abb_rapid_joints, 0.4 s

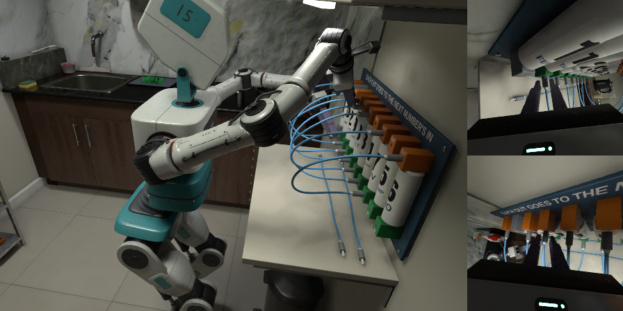R joints 119 9 -77 59 -77 74 -113, 584 88 308, 43 56 -71, 0 -79 -62, 23. L joints 109 64 -102 87 -42 52 -158, 586 230 120, 42 -72 -55, -1 -61 79, 23. Torso joints 266. Base. Camera 326 -859 582, -10 87 -48, 99 14 4
T_ROB_R: MoveAbsJ [118.6,8.6,-76.7,58.9,-76.7,73.8,-113.3], vmax, fine, tool0;
T_ROB_R: g_MoveTo 23.3;
T_ROB_L: MoveAbsJ [108.7,64.3,-102.4,87.4,-42.3,52.3,-158.1], vmax, fine, tool0;
T_ROB_L: g_MoveTo 23.3;
Set_torso [266.1];
Set_base [0.0,0.0,0.0];

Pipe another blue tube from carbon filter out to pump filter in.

T_ROB_R: MoveAbsJ [123.1,25.8,-76.0,85.6,-77.4,71.0,-92.1], vmax, fine, tool0;
T_ROB_L: MoveAbsJ [114.4,66.4,-103.1,86.3,-46.8,61.1,-150.5], vmax, fine, tool0;
Set_torso [267.0];
